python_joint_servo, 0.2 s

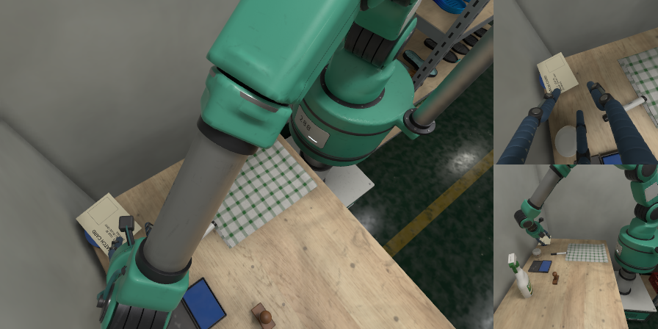R joints -16 33 23 81 -38 64 -75, 771 46 115, -5 -58 -81, -90 -32 28, 65. Torso joints 154. Camera 690 305 822, -31 -35 -88, -81 59 5
arm.servo_j([-0.281, 0.572, 0.399, 1.410, -0.657, 1.109, -1.311])
arm.gripper.move(0.065)
torso.move(0.154)

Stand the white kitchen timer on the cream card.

arm.servo_j([-0.220, 0.567, 0.365, 1.378, -0.383, 1.044, -1.383])
arm.gripper.move(0.076)
